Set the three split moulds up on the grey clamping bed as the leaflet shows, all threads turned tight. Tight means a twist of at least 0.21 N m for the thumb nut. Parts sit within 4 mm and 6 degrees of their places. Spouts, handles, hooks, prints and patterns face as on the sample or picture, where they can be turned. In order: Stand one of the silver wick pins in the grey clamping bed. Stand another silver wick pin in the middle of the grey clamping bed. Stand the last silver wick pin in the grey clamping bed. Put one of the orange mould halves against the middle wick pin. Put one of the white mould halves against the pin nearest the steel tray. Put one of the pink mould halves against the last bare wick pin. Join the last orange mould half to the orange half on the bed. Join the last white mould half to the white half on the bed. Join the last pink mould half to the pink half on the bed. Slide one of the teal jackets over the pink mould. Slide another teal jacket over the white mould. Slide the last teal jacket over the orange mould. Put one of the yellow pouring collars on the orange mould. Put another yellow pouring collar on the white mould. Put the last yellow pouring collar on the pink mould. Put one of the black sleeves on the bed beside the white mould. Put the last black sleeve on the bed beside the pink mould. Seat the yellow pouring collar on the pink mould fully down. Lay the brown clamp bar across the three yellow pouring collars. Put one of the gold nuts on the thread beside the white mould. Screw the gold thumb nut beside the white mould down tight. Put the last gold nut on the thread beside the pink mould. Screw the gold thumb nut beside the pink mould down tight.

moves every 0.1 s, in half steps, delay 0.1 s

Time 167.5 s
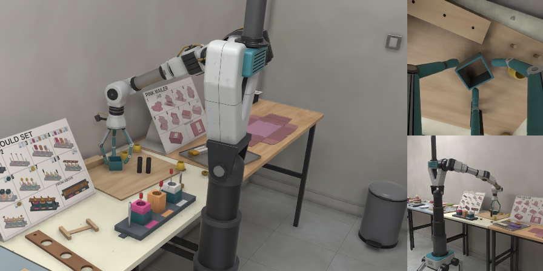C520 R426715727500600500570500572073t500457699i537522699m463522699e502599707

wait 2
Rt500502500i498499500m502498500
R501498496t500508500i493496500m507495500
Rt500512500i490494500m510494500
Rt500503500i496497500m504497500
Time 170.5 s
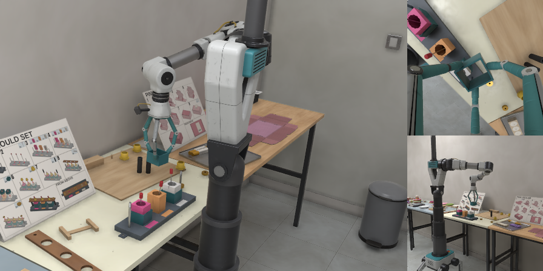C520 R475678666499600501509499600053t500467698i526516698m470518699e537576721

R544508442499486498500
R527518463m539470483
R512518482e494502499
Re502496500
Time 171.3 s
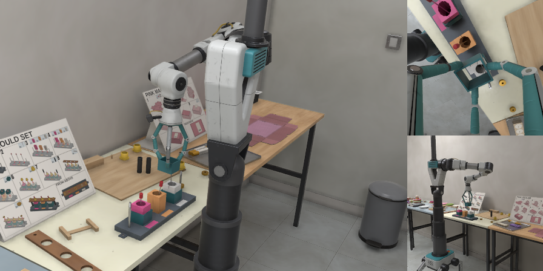C520 R484680654500600500499500600053t500466698i525516698m469517699e534577720

hold
hold
R499498496
Ri468480487m541471482
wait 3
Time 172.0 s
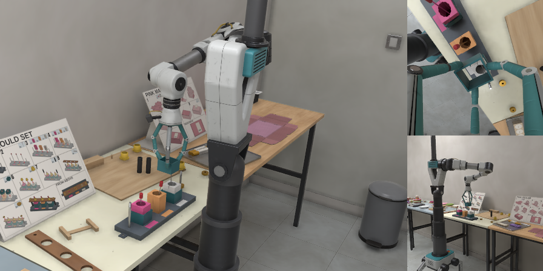C520 R484680654500600500499500600053t500466698i525516698m469517699e533577720

R496500483502498500500
R488504464t499531492i469480488
R482506446
R477506439502498500500
R477506439504498501500
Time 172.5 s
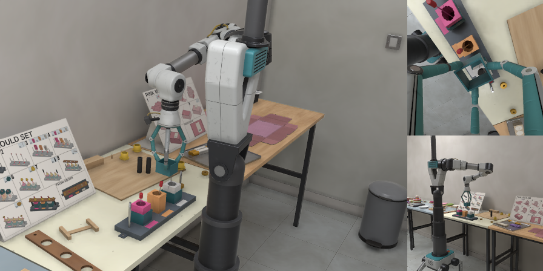C520 R482681650500600501498499600053t500466698i526516698m469517699e527579719

R480510444
R485522460502498500500
R493534478
R496542493t499531491i470481488m541470481
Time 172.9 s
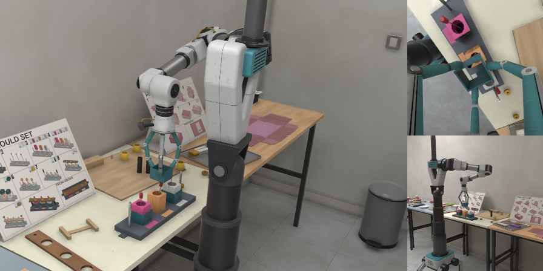C520 R478683641500600502497498600053t500466698i526516698m469517699e514583715

R496542501
R495542505
R493540504
R493538504e500510498
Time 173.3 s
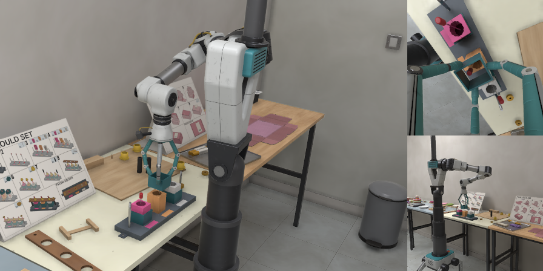C520 R477690641500600502497498600053t500466698i526515698m470517699e512587714

R495534503t499531491i470482489m540471482
R496530501
R500524498
R501514496t499531491i471482489m541470481
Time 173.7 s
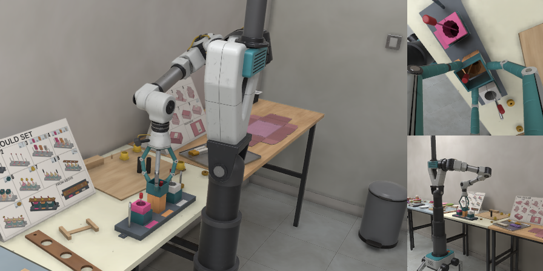C520 R476697642500600502497498600053t500466698i526516698m470517699e511589713

hold
Rt499531491m540470482
Rt499530492m539471483
hold
R502504499t499536488i466479486m547466476
R502518499t499540487i462477484m551464473
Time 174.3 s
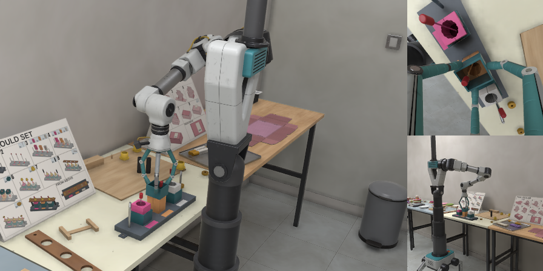C520 R476699642500600502497498600053t500466698i526516698m470517699e511590713

R502534499t499541486i461476483m552464472
R502550499t499541486
R500558498t499540486m550463472
R500558498t499539487i461477483m549463474
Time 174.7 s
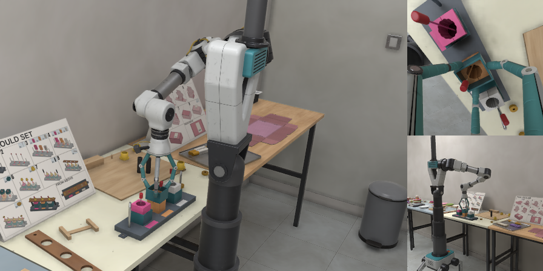C520 R476704642500600502497498600052t500467698i526515698m471518698e510592712

R502552499
R502544499
R502538499
R502534499
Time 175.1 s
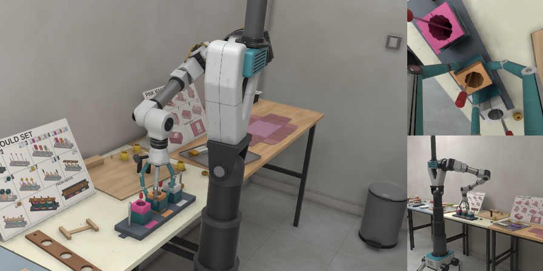C520 R476712642500600502497498600052t500467698i526515698m471518698e510597711

R502530499t499539487i462478484
Rt499538488m547462475
R507520497t500538487i456474479m549469477
hold
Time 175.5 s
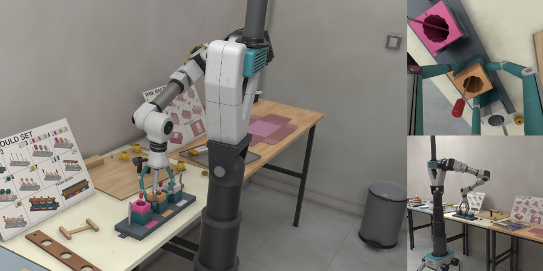C520 R475714642499600502497498600050t500468697i523515696m472520698e509598710

hold
Ri459475482
Rt500528492i469480488m536473486
R511506498t500509498i489493497m513490497
R511498498t500499500i500500501m499500500
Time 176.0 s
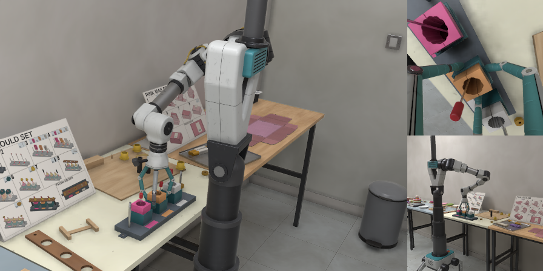C520 R475715642499600502497498600048t500469697i522515695m475523698e509599710

R511486498t500499500i501500500m499500500
R507472497t500499500i500501500m498501500e503480507
R505452497t500499500i500501500m498500500
R503432497t500495500i506503500m494501500
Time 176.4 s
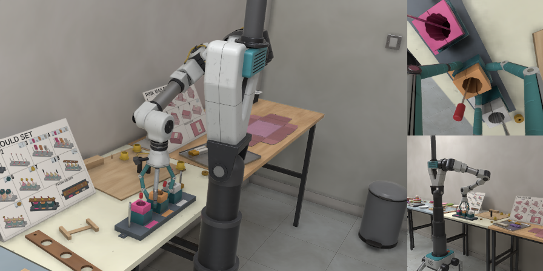C520 R476712642500600502497498600054t500466697i524516696m473525698e510598710

R503408497t500491502i512506502m492499501
R500390498i512505503m493498501
R503384507t500496502m495498501
R506390518
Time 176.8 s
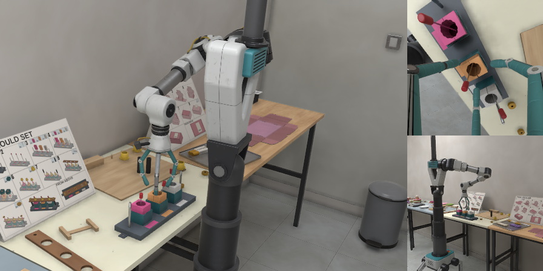C520 R476697642499600502497498600072t500457699i536521699m465523699e511590713

R511410542m498499500
R514432565m499499500
R520460593i501500500e618454530
R525482613e634462523
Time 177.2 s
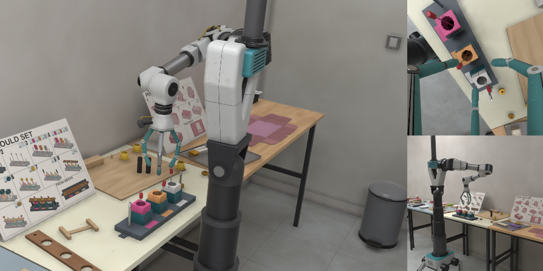C520 R477682650499600502497498600073t500457699i537522699m462522699e521581718

R526502625500502500500e640468516
R528514628
R528522628500502500500
R526524627
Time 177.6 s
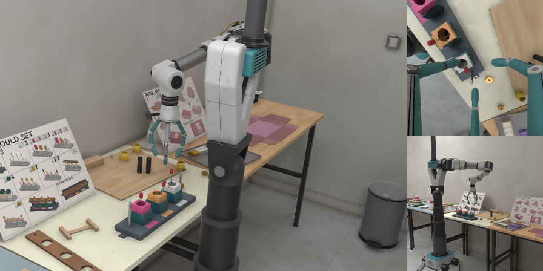C520 R481682672499600501498499600074t500457699i538522699m462522699e543575721

R526526627
R526526627500502500500
R526526627
R526526627
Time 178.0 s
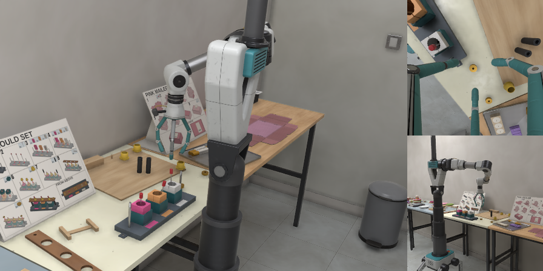C520 R486687694500600501498499600074t500457699i538522699m462522699e559574720

R526526627
R526530625
R527538623
R526546619
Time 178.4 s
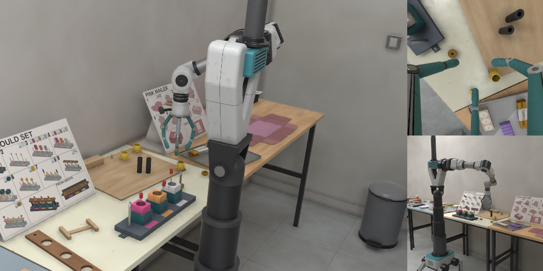C520 R490692716500600501499499600074t500457699i538522699m462522699e566574719

R523560604
R518568582t500499500
R513564552e466516506
R506552526e466512506
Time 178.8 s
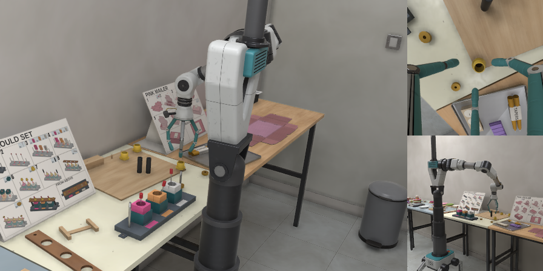C520 R494703734500600500499500600074t500457699i538522699m462522699e564576719

R502530509
hold
R501500496500502500500
R501496496
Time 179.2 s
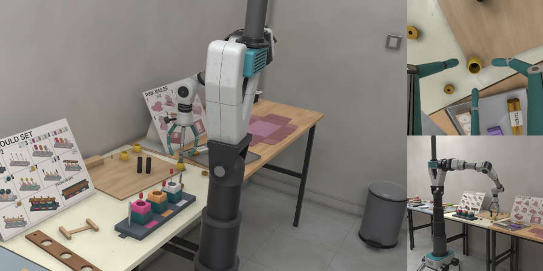C520 R494709737500600501499499600074t500456699i538522699m462522699e560577720

hold
hold
Rt500503500i498499500m502499500
Rt500508500i493496500m507496500
R501508496t500512500i490494500m510494500
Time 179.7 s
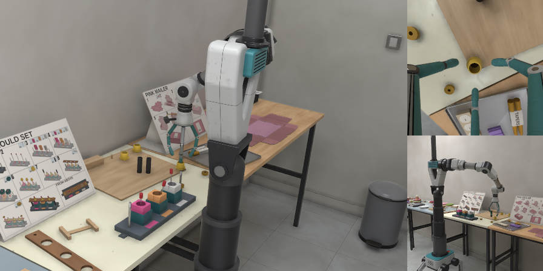C520 R494709737500600501500499600074t500457699i537522699m463522699e560577720

R501522496t500512500i490494500m510494500
R501534496t500505499i493496499m507496499
R501536496t500518495i477487493m523487493
R501530496t500501500i499499500m501499500
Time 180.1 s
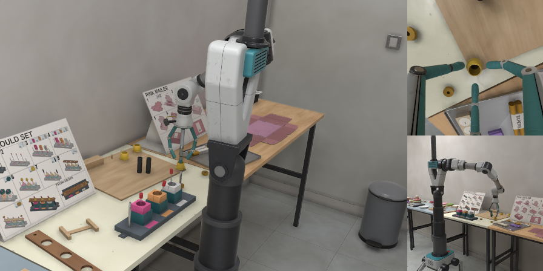C520 R494712737500600500500500600048t500470699i526515699m474515699e558579720

R501522494500500502500t500512498i487492497m514492497
R501514494t500491503i511506504m489506504
Rt500494502
Rt500492503i510506503m490506503
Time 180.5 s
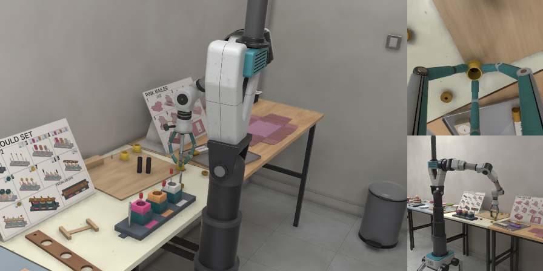C520 R494717736500600500500500600029t500478698i518510697m483510698e556581720

Rt500498501i503502501m497502501
hold
Rt500501499m501499499
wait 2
R503494497
hold
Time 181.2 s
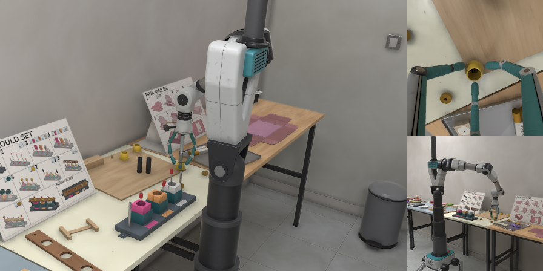C520 R494718736499600500500500600046t500471699i526515700m475514699e555581720

hold
hold
R500498498t500503500i497498499m502499500
Rt500508500i492495499m507496500
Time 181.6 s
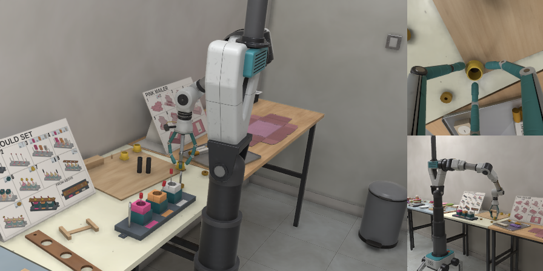C520 R494717736499600500499500600045t500471699i526515700m475514699e556581720

Rt500501500i498499500m501499500
R501498496t500506498i491495498m508495498
Rt500502500i499500500m501499500
Rt500504500i496498500m503499500
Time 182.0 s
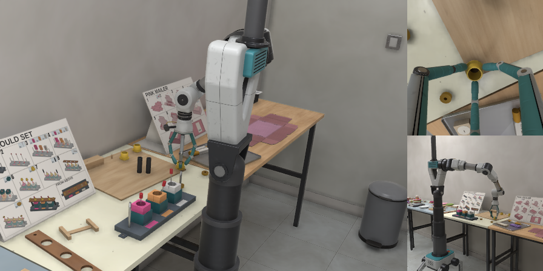C520 R494717737499600500500500600031t500477698i518510699m481511698e556581720

Rt500499501i500500501m500501501
R501494496t500508498i489493497m511494497
R501478496t500515495i479488492m521488492
R500458492t500520493i475485489m525485489
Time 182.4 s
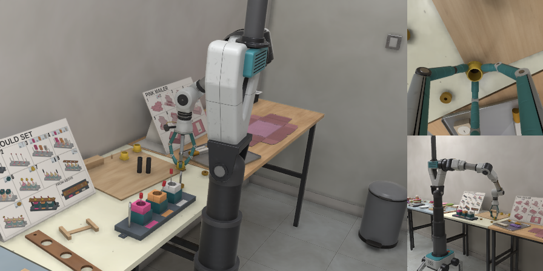C520 R494717737499600500499500600027t500479699i517509699m483510699e555581720

R500432475m524486490
R498416454500502500500i476486490
R497412425500504498500t500517494
R496418403500506498500m524486490
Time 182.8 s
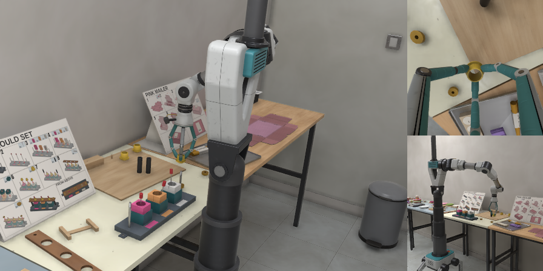C520 R494707732499600500500500600025t500481698i516509699m483510698e561577719

R494430386500508498500
R494440377500508500500
R493448373498510500500
R491452371498510500500
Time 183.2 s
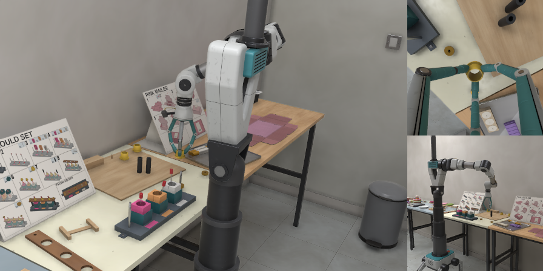C520 R493695714499600501505499600025t500481698i516509699m483510698e568574718

R493454371499510498500
R493456371499512498500
R493456371498512500500
R493456371500512500500e457496510
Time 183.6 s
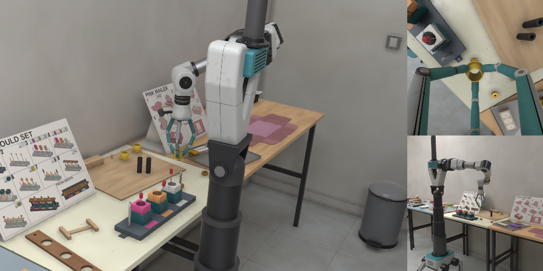C520 R491687692500600501511499599025t500481698i516509699m483510698e566574719

R491456369500512500500
R491456371500512498500
R493458371499510498500
R493460371498510500500
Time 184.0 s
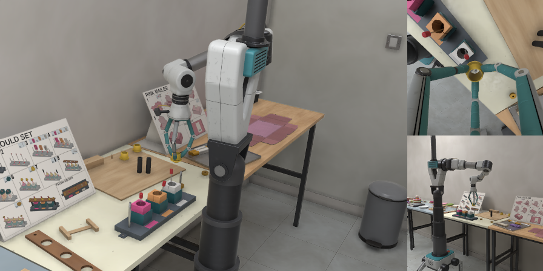C520 R490680670500600501518499598025t500481698i516509699m483510698e555574721

R493470371500510500500
R494482373500510500500e372518493
R494502392
R495520417498504500500
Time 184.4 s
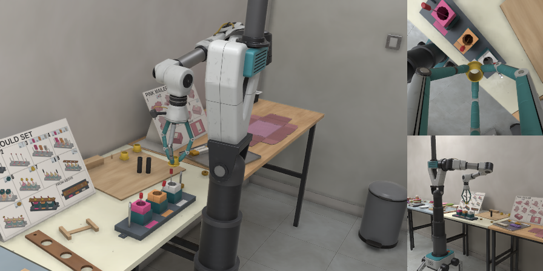C520 R489676648500600501523499597025t500481698i516509699m483510698e534577721

R498534446
R500538471498502500500
R503528488
hold
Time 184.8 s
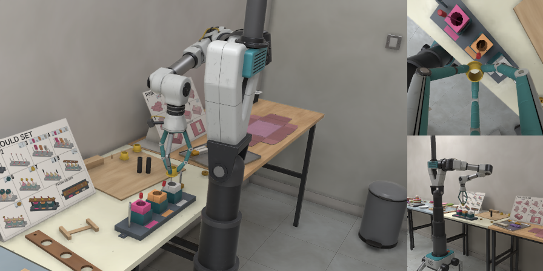C520 R488681639500600500525500597025t500481698i516509699m483510698e520582717

hold
hold
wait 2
Rt500516495i475486489m525487490
hold
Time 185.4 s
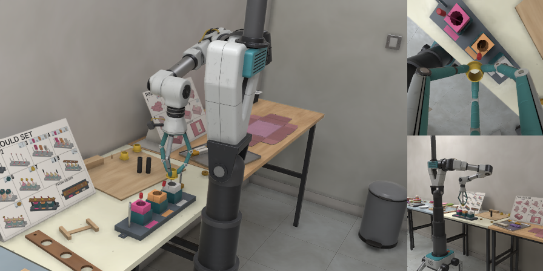C520 R488682639501600500525500597025t500481698i516509699m483510698e520583717

R500500498502500500500
hold
hold
R501498496
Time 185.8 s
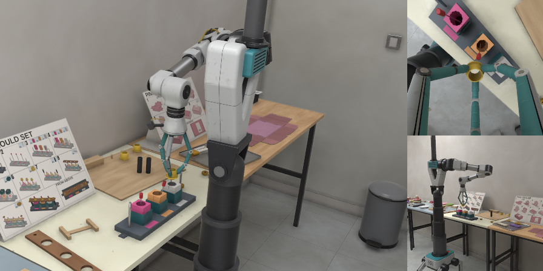C520 R488683640500600500525500597025t500481698i516509699m484510698e519583717

hold
R500498502
R495498513
R491496529
R489496539500500502500
R491496541
